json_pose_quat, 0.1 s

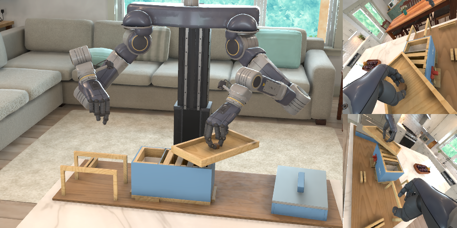R 438 -252 217, 1 1 -100, 70 72 1, 17, tips 15 25 125, 15 69 126, 6 44 74, -10 41 66, -22 39 60. L 512 164 187, 1 1 -100, -71 71 0, 15, tips 15 -32 124, 24 -63 125, 7 -62 125, -10 -43 56, -22 -42 51. Base. Camera 2057 288 792, -94 -17 -31, -18 98 1
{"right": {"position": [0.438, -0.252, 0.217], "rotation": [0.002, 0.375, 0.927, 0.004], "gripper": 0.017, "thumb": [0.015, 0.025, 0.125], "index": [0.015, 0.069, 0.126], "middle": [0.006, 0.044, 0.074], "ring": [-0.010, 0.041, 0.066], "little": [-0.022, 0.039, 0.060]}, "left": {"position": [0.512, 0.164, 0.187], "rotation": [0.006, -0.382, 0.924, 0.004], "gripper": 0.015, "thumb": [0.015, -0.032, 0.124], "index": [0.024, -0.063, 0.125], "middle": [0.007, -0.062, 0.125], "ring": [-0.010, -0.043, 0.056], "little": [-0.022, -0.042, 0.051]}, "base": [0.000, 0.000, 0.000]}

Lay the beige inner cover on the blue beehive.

{"right": {"ring": [-0.010, 0.041, 0.065], "little": [-0.021, 0.039, 0.059]}, "left": {"position": [0.517, 0.139, 0.187], "rotation": [0.002, -0.308, 0.951, 0.001], "gripper": 0.000, "thumb": [0.017, -0.054, 0.116], "index": [0.022, -0.052, 0.121], "middle": [0.006, -0.052, 0.120], "ring": [-0.011, -0.043, 0.056], "little": [-0.021, -0.041, 0.051]}}
